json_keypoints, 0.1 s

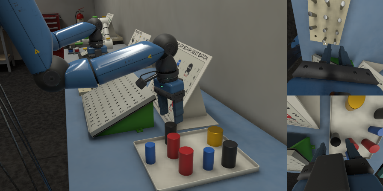R 494 -360 108, 10 -1 -100, -8 -100 0, 66. L 560 262 116, 0 0 -100, 94 -34 0, 27. Base. Camera -27 -945 474, 54 76 -36, 81 -59 -4
{"right": {"points": [482.3, -359.1, 227.0, 497.8, -317.4, 107.6, 490.6, -403.1, 107.7]}, "left": {"points": [560.1, 262.0, 235.6, 582.3, 254.2, 115.6, 538.5, 270.1, 115.6]}, "base": [0.0, 0.0, 0.000]}

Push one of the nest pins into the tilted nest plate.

{"right": {"points": [481.8, -359.4, 221.0, 497.2, -317.6, 101.6, 490.0, -403.3, 101.6]}, "left": {"points": [559.7, 261.8, 229.3, 581.8, 254.0, 109.3, 538.0, 269.9, 109.3]}}
